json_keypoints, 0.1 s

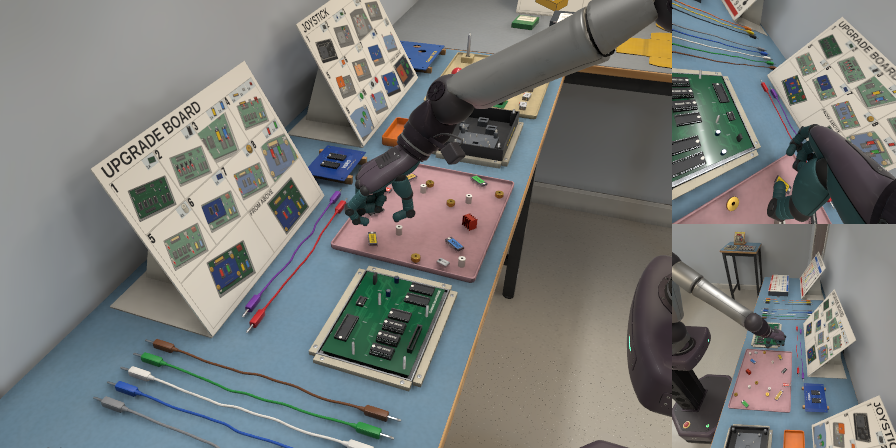R 566 16 69, -1 0 -100, 84 55 0, 24, tips 17 19 107, 16 74 108, 6 43 74, -10 40 66, -21 40 59. Base. Camera 276 859 693, 33 -75 -57, -92 -39 -3
{"arm": {"points": [566.5, 15.2, 188.8, 547.1, 3.5, 68.9, 584.3, 27.9, 68.7], "thumb": [16.7, 19.3, 106.6], "index": [16.3, 74.0, 107.9], "middle": [6.1, 43.5, 74.1], "ring": [-9.8, 40.1, 66.2], "little": [-21.3, 39.5, 59.1]}, "base": [0.0, 0.0, 0.000]}

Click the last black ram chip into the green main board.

{"arm": {"points": [592.3, -48.9, 180.1, 576.3, -63.7, 60.0, 608.3, -32.5, 60.2], "thumb": [16.7, 18.9, 107.3], "index": [16.7, 73.8, 108.0], "middle": [6.2, 43.2, 73.9], "ring": [-9.8, 40.3, 65.5], "little": [-20.7, 39.6, 59.6]}}
